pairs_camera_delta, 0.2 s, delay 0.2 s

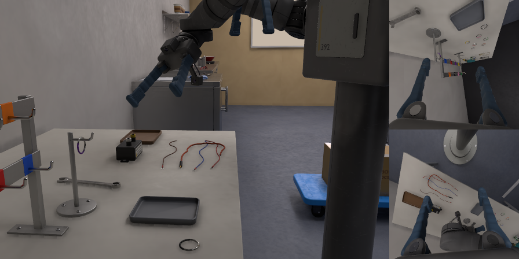R 154 -271 959, 1 97 23, 53 19 -83, 124. L -90 -76 764, -38 73 -57, 75 -11 -65, 123. Camera 326, -1 -97 -23

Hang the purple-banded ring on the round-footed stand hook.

done
